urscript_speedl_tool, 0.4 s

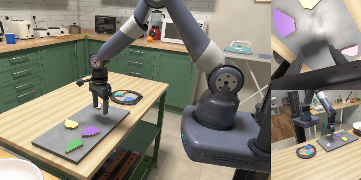R -135 430 769, 0 100 0, -67 0 74, 70. Base. Camera 1306, 2 40 92, 100 -6 0

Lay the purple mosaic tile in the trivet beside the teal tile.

speedl(in_tool([0.171, -0.127, 0.020, -0.01, 0.02, 0.44]), a=5)
rq_move(92)
set_base([0.000, 0.000, 0.000])
